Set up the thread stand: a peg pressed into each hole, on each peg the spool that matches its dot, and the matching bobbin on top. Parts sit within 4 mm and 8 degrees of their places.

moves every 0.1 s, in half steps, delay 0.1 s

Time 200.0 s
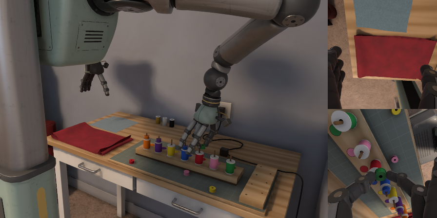C516 R536594463489599506423495437015t500480645i523588641m500513646r477582643e564483400 L415572567500600500584500446126t500576645i523426647m500426647r477426647e351468552

R563500471500464500500
R562500472500466500500
R550500476500472500500
R538498483500480500500
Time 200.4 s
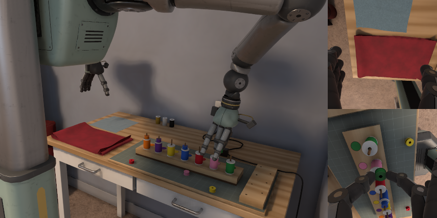C516 R550594456488599503442495419015t500480645i523589640m500513646r477582643e564481393 L415572567500600500584500446126t500576645i523426647m500426647r477426647e351468552

R518498491499490498500t500504499m500493498
R505498496t500503499i500504497m500495498r500503498
Ri500505496r500505497
R497498500500500500500m500494498r500506496
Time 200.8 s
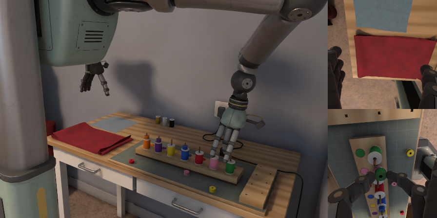C516 R554594455489599502447495415016t500480645i523590640m500513646r477583643e563480392 L415572567500600500584500446126t500576645i523426647m500426647r477426647e351468552

R499498498i500505496r500506497
R510498500
R518498501
R516500500
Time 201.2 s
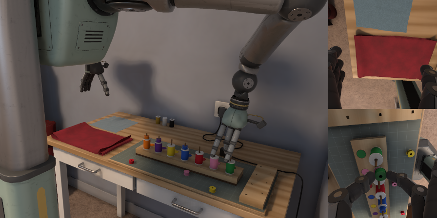C516 R555594455488599502447495415016t500479645i523590639m500513646r477590639e563480392 L415572567500600500584500446126t500576645i523426647m500426647r477426647e351468553

R513500500
R507502499
R499506498
R496510498
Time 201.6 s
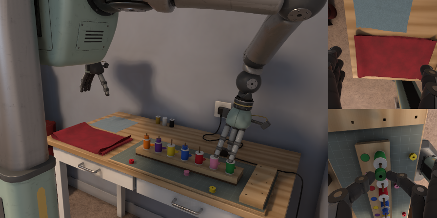C516 R558594455488599502447495415016t500479645i523590639m500513646r477590639e564480392 L415572567500600500584500446126t500576645i523426647m500426647r477426647e351468553

R499514498
R499522498
R499528498
R499518498
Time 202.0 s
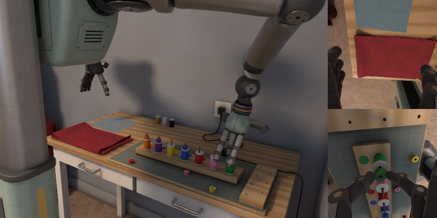C516 R558599455488599501448495415016t500479645i523590639m500513646r477590639e564482394 L415572567500600500584500446126t500576645i523426647m500426647r477426647e351468552

hold
hold
R497498500
Rt500502499i500504497m500495498
R499502498t500501500i500502499m500498500
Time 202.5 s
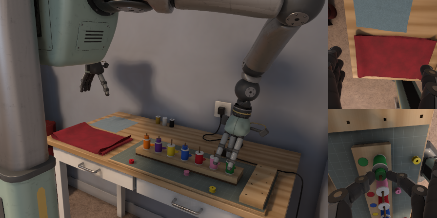C516 R558601455489599502448495415016t500479645i523590639m500513646r477590639e564483395 L415572567500600500584500446126t500576645i523426647m500426647r477426647e351468552

Rt500499500i500501500m500501500
R499500498
Rt500499500m500501500
R499488498t500499500m500501500
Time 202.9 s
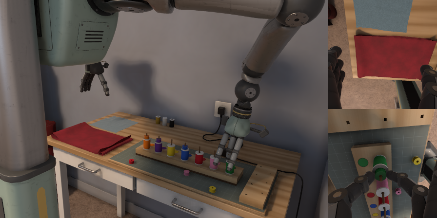C516 R558601455489599502448495415019t500478645i523590639m500514647r477590639e564483395 L415572567500600500584500446126t500576645i523426647m500426647r477426647e351468552

R498474497t500497500m500503500
R492454493t500494500i500505497m500508500r500504497
R485442484499500496500t500495500i500509493m500508500r500508494
R462468461498498494500t500497500r500510493
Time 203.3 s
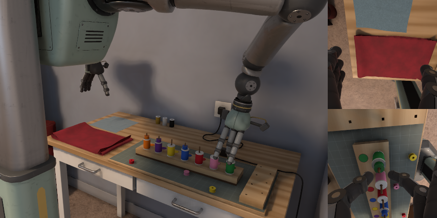C516 R557594454489599502447496415026t500475645i523591638m500519647r477591638e563481392 L415573567500600499584500446126t500576645i523426647m500426647r477426647e351468552

R440502440498498494500t500500499i500508494r500508493e492498463
R435534434496500495500t500501500i500506495m500502500r500506495
R447554445498500494500i500504496
R461574460498500494500t500501500e500530510
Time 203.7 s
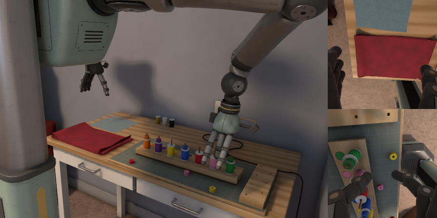C516 R545597442494600499448496415032t500474645i523601631m500523647r477601630e562480384 L415572567500600500584500446126t500576645i523426647m500426647r477426647e351468552

R473582475498500494500i500502498e503538530
R487566487i500502498
R495542494499500498500
R498520497
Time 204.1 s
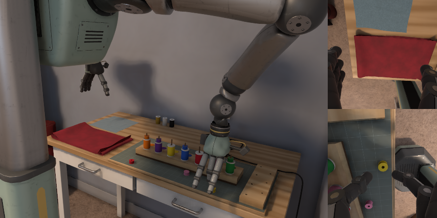C516 R541612437497600498448497415032t500474645i523599632m500524647r477602629e562487388 L415573568500600499584500446126t500576645i523426647m500426647r477426647e351468553

hold
Ri500503498
hold
Ri500504496
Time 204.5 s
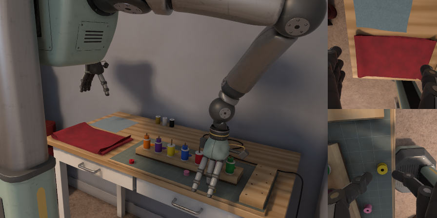C516 R541614437498600497448496415032t500474645i523599632m500524647r477602629e562488389 L415572567500600500584500446126t500576645i523426647m500426647r477426647e351468552

hold
R498498501
hold
hold
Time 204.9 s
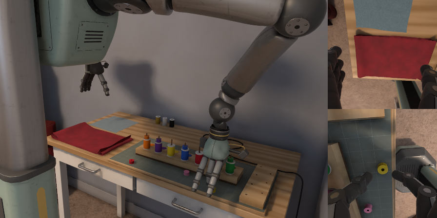C516 R541614437497600497448496415032t500474645i523602629m500524647r477602629e562488389 L415572567500600500584500446126t500576645i523426647m500426647r477426647e351468553

hold
R499510498t500504500m500496500
R498522497500500497500t500505500m500495500
R498526497t500505500m500495500
R497524500t500505500m500495500
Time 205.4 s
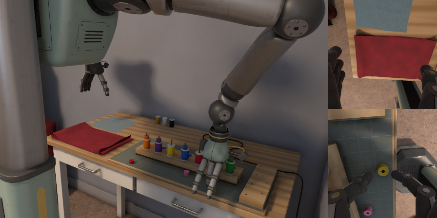C516 R541616437498600497448497415027t500476645i523602629m500522647r477602629e562490391 L415572567500600500584500446126t500576645i523426647m500426647r477426647e351468552

R499514498t500505500m500495500
Rt500505500m500495500
R498502497t500503499i500499501m500495498r500499501
Rt500506498i500496504m500492497r500494505
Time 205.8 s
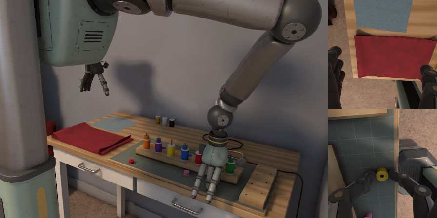C516 R541619438499600498448498415018t500481645i523602629m500516647r477602629e562491392 L415573567500600500584500446126t500576645i523426647m500426647r477426647e351468552

Ri500494505
R496500495t500506498i500494505m500493498r500494505
R496494495i500494505r500494505
R498482497i500494505r500494505e497500487
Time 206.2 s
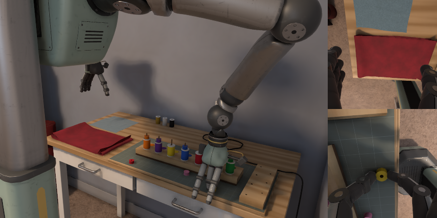C516 R541620438499600498448498415016t500481645i523597633m500515646r477597634e562491392 L415573567500600500584500446126t500576645i523426647m500426647r477426647e351468552

R498462501i500493505r500493505
R495446504i500495503r500497502
R486430518
R477418528i500497502r500499501
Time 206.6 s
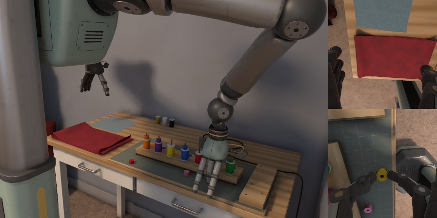C516 R540612438499600498448497415015t500482645i523590639m500515646r477590639e562489388 L415572567500600500584500446126t500576645i523426647m500426647r477426647e351468552

R465426543i500495503m500492497r500498501
R455442556
R446460568497500500500r500500499
R443476573i500498501r500498501e509504612
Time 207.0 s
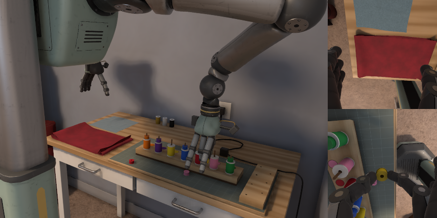C516 R533597447498600498447497415015t500482645i523586641m500515646r477588640e563486393 L415572567500600500584500446126t500576645i523426647m500426647r477426647e351468553

R441488574i500498501r500496502e501502618
R440494575i500498501r500494503e492502620
R440498572
R438498574
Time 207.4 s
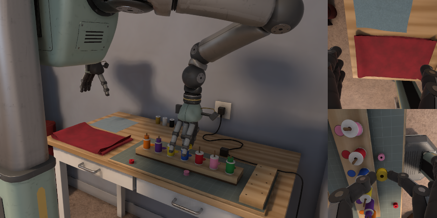C516 R520594464498600497447496415015t500482645i523584642m500515646r477585641e564487418 L415573568500600499584500446126t500576645i523426647m500426647r477426647e351468552

R440498575
R445498569
R458500550
R473500531
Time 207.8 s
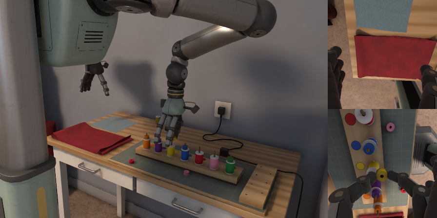C516 R507593481498600496447496415015t500482645i523583643m500515646r477583643e557490440 L415573567500600500584500446126t500576645i523426647m500426647r477426647e351468552

R487498513
hold
hold
hold
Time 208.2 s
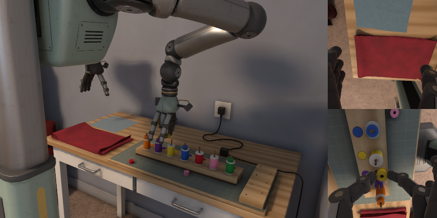C516 R503593485498600496447496415015t500482645i523583643m500515646r477583643e555491445 L415573567500600499584500446126t500576645i523426647m500426647r477426647e351468552

hold
hold
hold
R502500496
hold
